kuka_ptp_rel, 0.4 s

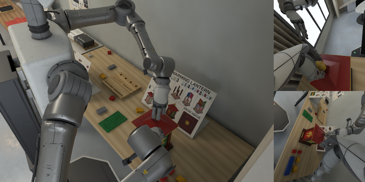R joints -46 53 43 136 -93 66 104, 289 -431 333, 42 -31 -85, 37 92 -15, 104, tips 9 -10 133, 25 112 135, 7 113 135, -11 113 131. L joints 94 12 -92 97 115 -40 -41, 420 -223 277, 1 2 -100, 63 78 2, 34, tips 14 -26 134, 26 -76 135, 7 -75 136, -11 -43 71. Torso joints 863. Base. Camera -26 -752 1031, 40 63 -67, 85 -53 1

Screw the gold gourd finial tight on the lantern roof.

R: PTP_REL {A1 0.17, A2 0.26, A3 -0.03, A4 0.12, A5 -0.10, A6 0.05, A7 0.44}
L: PTP_REL {A1 9.18, A2 0.34, A3 -11.99, A4 6.70, A5 -10.66, A6 18.55, A7 25.75}
L: GRIP(27.8)
L: SET_thumb({thumb_x -0.6, thumb_y 2.3, thumb_z 0.5})
L: SET_index({index_x 0.0, index_y 3.3, index_z 0.0})
L: SET_middle({middle_x -0.1, middle_y 4.3, middle_z 0.0})
